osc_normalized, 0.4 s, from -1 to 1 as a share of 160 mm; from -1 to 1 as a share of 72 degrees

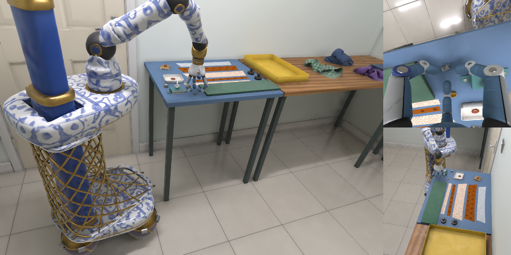R 483 -175 828, -1 -1 -100, -25 97 -1, 32, tips 0 -24 132, 21 12 133, -21 12 133. Base. Camera -520 -862 1404, 69 47 -56, 61 -79 10

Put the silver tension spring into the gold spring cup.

[-0.004, -0.004, -0.083, -0.002, -0.009, 0.000, 0.54, 0.000, 0.000, 0.000, 0.000, 0.000, 0.000, 0.000, 0.000, 0.000, 0.000, 0.000, 0.000]
